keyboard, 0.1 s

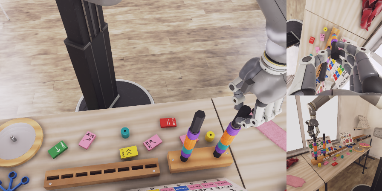R 281 532 347, 1 100 0, 47 -1 -88, 20, tips 0 -20 175, 30 15 177, 0 23 179, -30 17 176. Base. Camera 896, 0 80 60, 100 0 0

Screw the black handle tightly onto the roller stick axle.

> e11 x15
